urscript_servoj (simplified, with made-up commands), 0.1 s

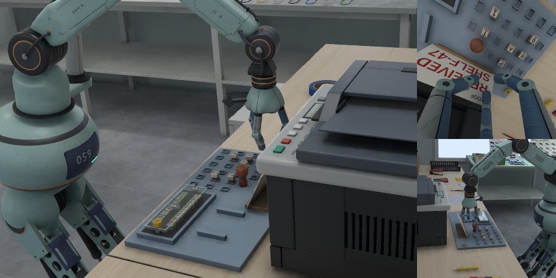R joints -10 43 79 -2 51 -77, 562 99 124, -3 -1 -100, 4 100 -1, 31, tips 0 -24 146, 21 12 146, -21 12 146. Torso joints 272. Base. Camera 1126 -1231 811, -44 80 -42, 89 44 -9
servoj([-0.1689, 0.7570, 1.3837, -0.0333, 0.8888, -1.3404])
rq_move(199)
set_thumb([0.000, -0.024, 0.146])
set_index([0.021, 0.012, 0.146])
set_middle([-0.021, 0.012, 0.146])
set_torso([0.272])
set_base([0.000, 0.000, 0.0000])

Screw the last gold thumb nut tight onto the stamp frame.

servoj([-0.2334, 0.8160, 1.2502, -0.0374, 0.9525, -1.7298])
rq_move(198)
set_thumb([0.000, -0.023, 0.147])
set_middle([-0.021, 0.012, 0.147])
set_base([0.000, 0.000, -0.0001])
